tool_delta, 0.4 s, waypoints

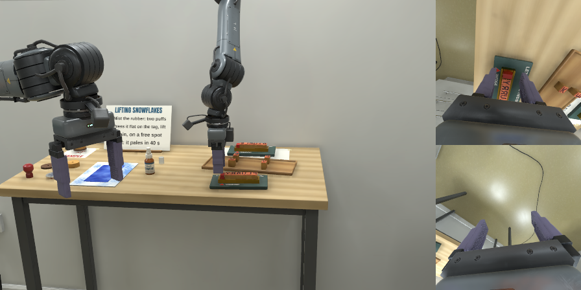R -235 290 772, 1 100 0, -71 1 -70, 94. L -8 447 1290, 1 100 0, 10 0 99, 50. Base. Camera 507, -1 28 96, 100 3 0

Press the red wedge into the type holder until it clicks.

R500500500 L536497428498477500500 B500500500
